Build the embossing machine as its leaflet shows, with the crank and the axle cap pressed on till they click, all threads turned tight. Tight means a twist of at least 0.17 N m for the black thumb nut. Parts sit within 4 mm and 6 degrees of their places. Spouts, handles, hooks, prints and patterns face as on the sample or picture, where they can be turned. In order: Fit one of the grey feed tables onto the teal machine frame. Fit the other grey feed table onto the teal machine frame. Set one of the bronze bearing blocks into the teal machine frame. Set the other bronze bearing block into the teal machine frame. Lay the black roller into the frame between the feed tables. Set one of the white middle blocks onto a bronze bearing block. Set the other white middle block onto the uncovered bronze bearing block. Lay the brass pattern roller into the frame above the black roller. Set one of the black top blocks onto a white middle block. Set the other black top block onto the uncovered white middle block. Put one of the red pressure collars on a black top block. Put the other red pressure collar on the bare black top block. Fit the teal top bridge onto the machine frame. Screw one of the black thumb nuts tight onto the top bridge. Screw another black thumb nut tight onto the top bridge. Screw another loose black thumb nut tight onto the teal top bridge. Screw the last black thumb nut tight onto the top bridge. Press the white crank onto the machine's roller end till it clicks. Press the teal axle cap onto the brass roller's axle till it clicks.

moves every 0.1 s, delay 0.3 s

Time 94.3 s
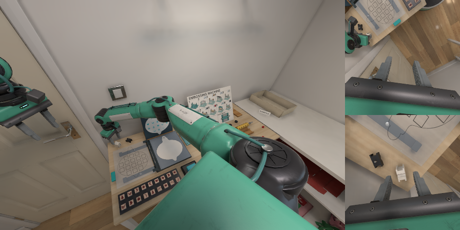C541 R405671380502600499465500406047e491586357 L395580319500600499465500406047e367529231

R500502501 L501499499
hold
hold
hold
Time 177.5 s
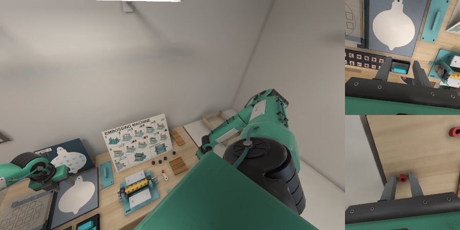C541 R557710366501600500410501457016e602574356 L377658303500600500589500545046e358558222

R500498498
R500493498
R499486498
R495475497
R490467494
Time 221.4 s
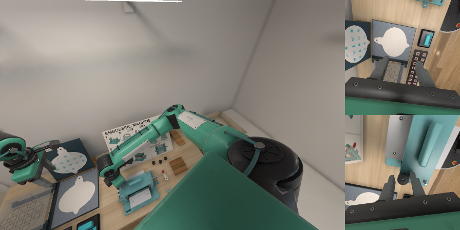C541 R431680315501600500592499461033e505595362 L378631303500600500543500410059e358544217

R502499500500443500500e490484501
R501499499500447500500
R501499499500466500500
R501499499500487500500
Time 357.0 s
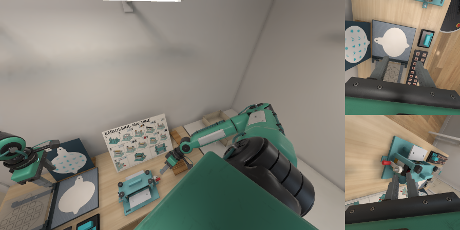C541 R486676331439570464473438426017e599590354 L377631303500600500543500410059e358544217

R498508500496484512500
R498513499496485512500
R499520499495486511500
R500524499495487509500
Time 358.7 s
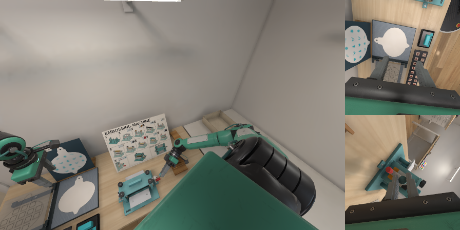C541 R483692331444541428529428436017e587616347 L377630303500600500543500410059e358544217

R495499496
R495499496
R496499497
R497499497
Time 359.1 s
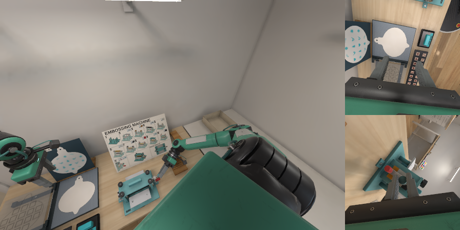C541 R481692330444541428529428436017e585617347 L377631303500600500543500410059e358544217

hold
hold
hold
hold
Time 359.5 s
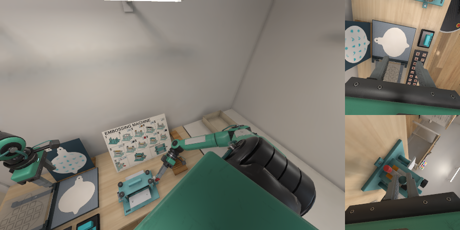C541 R480692329444541428529429436017e585617347 L377631303500600500543500410059e358544217

hold
R498499498
R495499496
R493499495
R492499495e493502502
R490499494e492503502
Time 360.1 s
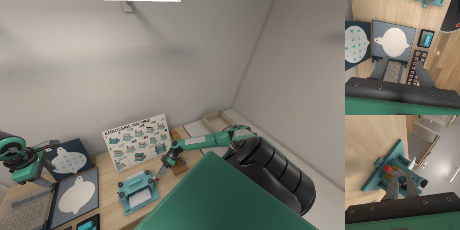C541 R479692329444541428529428436017e584618347 L377631303500600500543500410059e358544217

R488499493e492505500
R487499492500501501500e492506499
R486500492
hold
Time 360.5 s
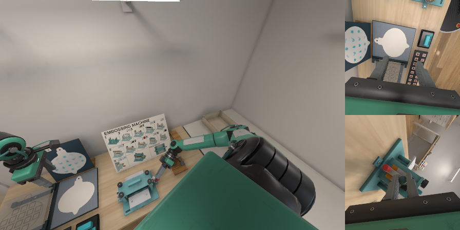C541 R477692328445542428529428437017e581618347 L377630303500600499543500410059e356544217

hold
R490500493
R493500495
R498500497
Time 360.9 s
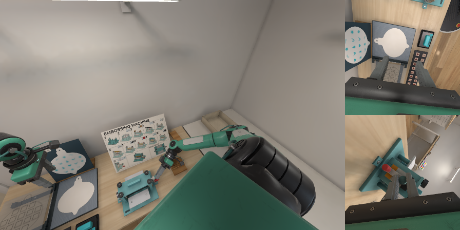C541 R476692328445542427529428437017e581618347 L376631303500600500543500410059e356544217

R502500499
R503500500
R505500501
R506500502
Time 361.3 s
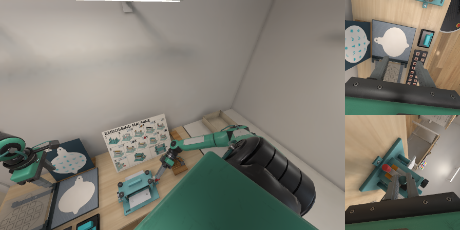C541 R478692329444541428529429436017e583618347 L377631303500600500543500410059e357544217

R506500502
hold
hold
R502500499
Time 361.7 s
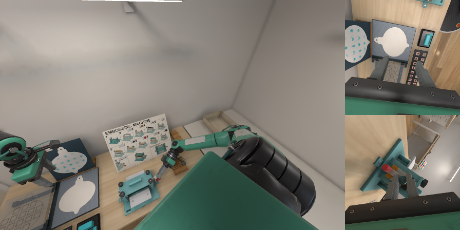C541 R480692329444541428529429436017e585617347 L377631303500600500543500410059e358544217

R500500499
R499500498
R498500498
R498500498
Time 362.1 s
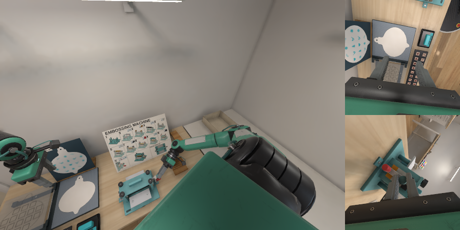C541 R480692329444541428529429436017e585617347 L377631303500600500543500410059e358544217

R498500498501500500513
hold
R499500498500500500500
hold
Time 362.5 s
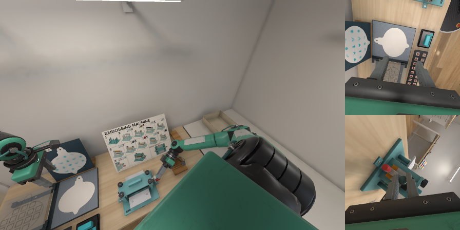C541 R479692329444541428529429436023e584618347 L377631303500600500543500410059e357544217

R501498500
R504496503
R508494507
R511491512
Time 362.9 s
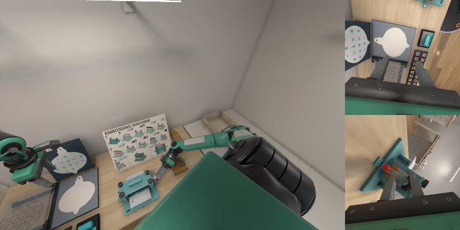C541 R479692329444541428529429436030e584618347 L377631303500600500543500410059e358544217

R513486515500500500530
R511478513e509482508
R508469507
R504461503
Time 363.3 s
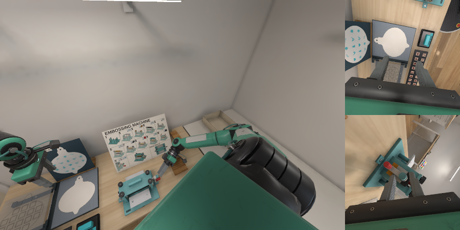C541 R484688335444541428529429436047e587614348 L377631303500600500543500410059e358544217

R502458499
R501464498
R500473498
R500482499
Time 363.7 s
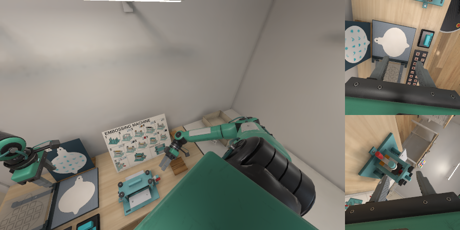C541 R485672336444541428529429436060e593604351 L377631303500600500543500410059e358544217

R500490499
R500495499
hold
hold
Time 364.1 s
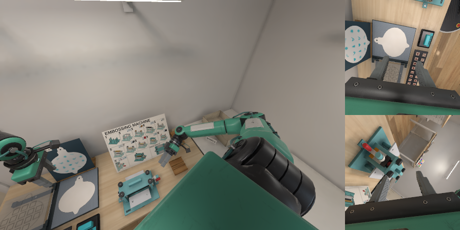C541 R485666336444541428529429436060e595600352 L377631303500600500543500410059e358544217

hold
hold
hold
hold
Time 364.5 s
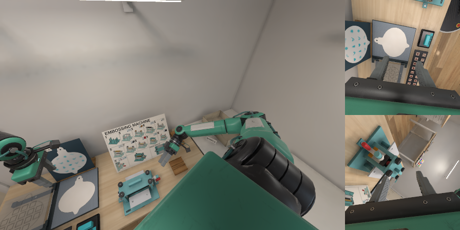C541 R485665336444541428529429436060e595600352 L377631303500600500543500410059e358544217

hold
hold
hold
hold
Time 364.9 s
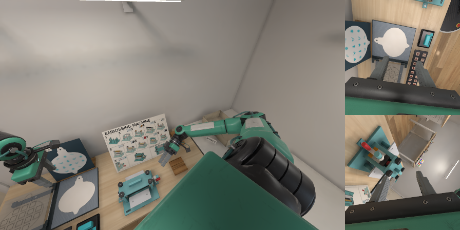C541 R485666336444541428529429436060e595600352 L377631303500600500543500410059e358544217

hold
hold
hold
hold
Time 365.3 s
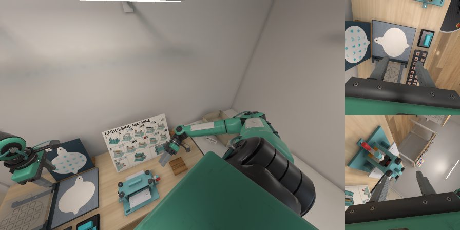C541 R485666336444541428529429436060e595600352 L377631303500600500543500410059e358544217

done
